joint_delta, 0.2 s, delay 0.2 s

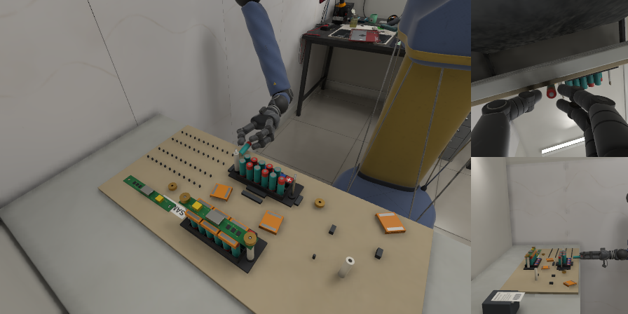R joints 45 78 -122 111 84 -15 -13, 584 -587 27, 100 -5 0, 4 95 31, 27, tips 0 -26 177, 15 24 178, -15 24 178. Torso joints 713. Base. Camera 1147 -312 529, -64 -37 -67, -46 88 -5

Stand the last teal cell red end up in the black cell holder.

R501500499500500500500490t500506500i500496501m500496501
